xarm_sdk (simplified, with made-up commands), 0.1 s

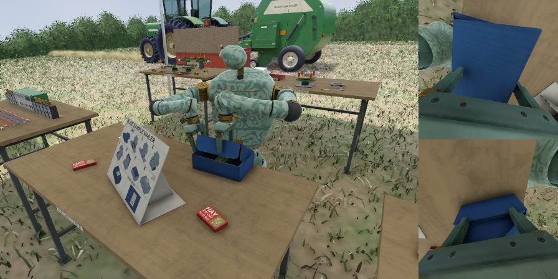R 494 -112 91, 4 24 -97, -99 16 0, 89. L 532 36 134, 1 0 -100, 99 -16 1, 105. Base. Camera 1479 347 623, -84 -35 -42, -37 93 -4
right.set_servo_cartesian([493.8, -111.9, 91.1, 180.0, 14.3, -99.2])
right.set_gripper_position(690)
left.set_servo_cartesian([532.4, 36.5, 133.8, 179.7, 0.0, 81.0])
left.set_gripper_position(813)
base.move(0.0, 0.0, 0.0)

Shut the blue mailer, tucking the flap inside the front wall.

right.set_servo_cartesian([495.7, -112.3, 84.6, 179.9, 13.9, -99.3])
right.set_gripper_position(692)
left.set_servo_cartesian([535.0, 35.7, 124.2, 180.4, -0.2, 80.6])
left.set_gripper_position(799)
base.move(0.0, -0.1, 0.0)
